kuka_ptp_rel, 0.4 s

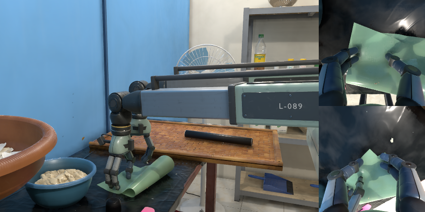R joints -4 86 219 2 -84 146, 695 -110 37, 4 4 -100, -78 -62 -6, 38, tips 0 -28 145, 12 27 146, -12 26 146. L joints -13 85 233 -1 -84 99, 684 23 17, 1 1 -100, -8 -100 -1, 62, tips 0 40 146, 12 -39 146, -12 -39 146. Torso joints 563. Camera 256 807 415, 35 -92 -18, -93 -36 0

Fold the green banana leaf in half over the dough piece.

R: PTP_REL {A1 -0.47, A2 -0.29, A3 3.3, A4 -3.05, A5 -2.13, A6 8.41}
R: GRIP(39.3)
R: SET_index({index_x 0.0, index_y 0.9, index_z 0.0})
R: SET_middle({middle_x 0.0, middle_y 1.7, middle_z 0.1})
L: GRIP(57.3)
L: SET_middle({middle_x 0.0, middle_y 0.2, middle_z 1.0})
